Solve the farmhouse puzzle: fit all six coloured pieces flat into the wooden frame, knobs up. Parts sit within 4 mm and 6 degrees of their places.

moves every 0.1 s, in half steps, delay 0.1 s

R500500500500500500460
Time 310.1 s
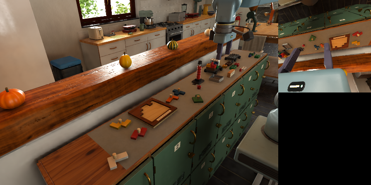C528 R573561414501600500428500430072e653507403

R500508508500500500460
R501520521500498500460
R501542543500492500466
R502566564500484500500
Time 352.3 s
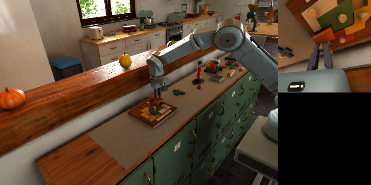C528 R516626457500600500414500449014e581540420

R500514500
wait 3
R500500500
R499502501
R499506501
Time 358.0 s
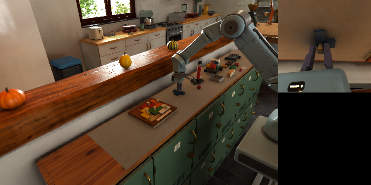C528 R552636490500600500450500414023e597535444

hold
R500500500500500500496
R500500500500500500496
hold
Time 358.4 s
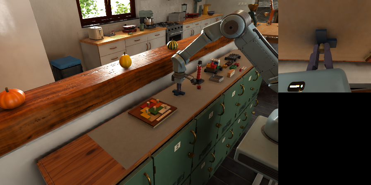C528 R553636490500600500450500414014e597535444

hold
R500484500
R499464499
R492446488500508500500
R483440472500520500500
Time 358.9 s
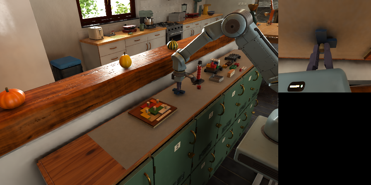C528 R552633490500600500450500414014e599533443

R466448449500540500500
R450462429500558500500
R441480416499568499500
R438492410499572499500
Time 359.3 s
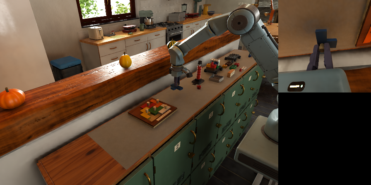C528 R545621480500600500427500432014e598529432

R437498409500574500500e460510428
R437500409500574500500
R435500407499574501500
R437502409499574501500
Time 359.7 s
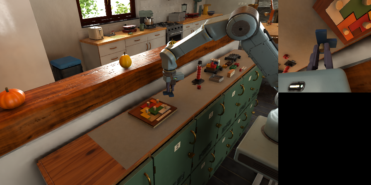C528 R531620460500600500402500481014e590531417

R439502412499572499500
R441504413499570499500
R446508424500558500500
R454512433499544501500
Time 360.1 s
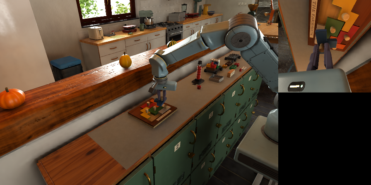C528 R517620440501600500407501536014e582536403

R465524451499526501500
R478536468500514500500
R488536484
R497528497
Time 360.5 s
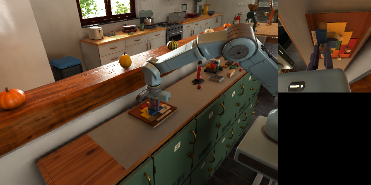C528 R509625428500600500417500556014e577543395

R500514500
R500504500
hold
hold
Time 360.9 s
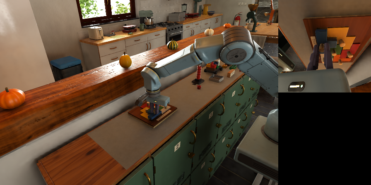C528 R509629428500600500418500557014e575544395

R500502500
R500504500
R499504501
R499506501
R500508500
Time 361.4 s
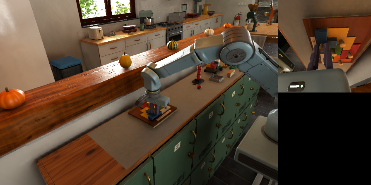C528 R509629428500600500418500557014e575544395

R501510499
R500510500
R500510500
R500508500500498500500
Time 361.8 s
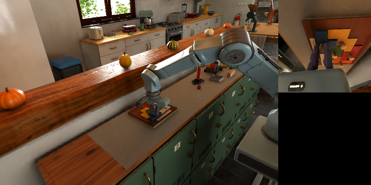C528 R509632428500600500417500557014e574545395

R500508500
hold
hold
hold
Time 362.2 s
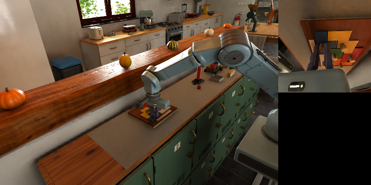C528 R509633428500600500417500556014e574546395

R500502500500500500511
hold
hold
hold
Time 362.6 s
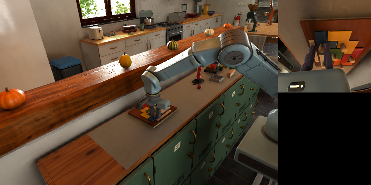C528 R509633428500600500417500556025e574546395

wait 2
R499486501
R500468503
R501444504
R501424504
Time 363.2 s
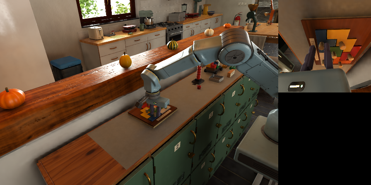C528 R509630428500600500417500556025e575545395

R504410507
R507412510
R507432510
R505456509
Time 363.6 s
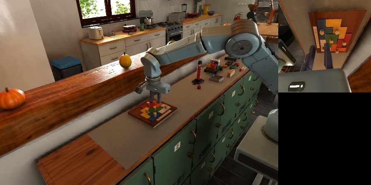C528 R510612430500600500417500556025e581538397

R503478503
hold
hold
R500502500
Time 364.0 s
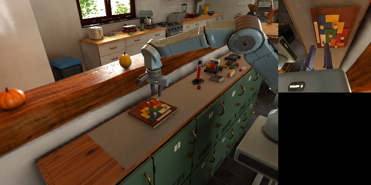C528 R510606431500600500417500556025e582536397

hold
hold
hold
hold
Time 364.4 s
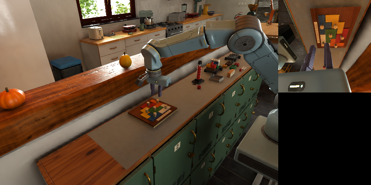C528 R510606431500600500417500556025e582536397

hold
hold
hold
hold
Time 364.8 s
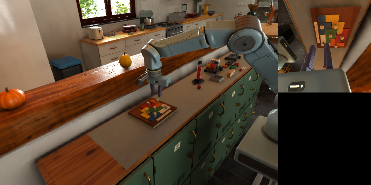C528 R510606431500600500417500556025e582536397

done
